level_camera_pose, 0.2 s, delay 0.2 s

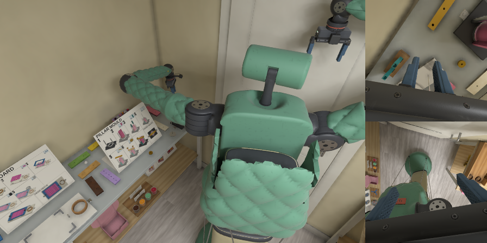R 570 507 899, 0 100 0, 98 0 -21, 110. L -121 1130 1546, 15 99 -1, -21 2 -98, 27. Base. Camera 1289, -3 69 72, 100 4 0
R642627475500600500598500479110 L470783637515599499479502402027 B500500500

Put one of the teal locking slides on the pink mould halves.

L467786648516598507533501405036
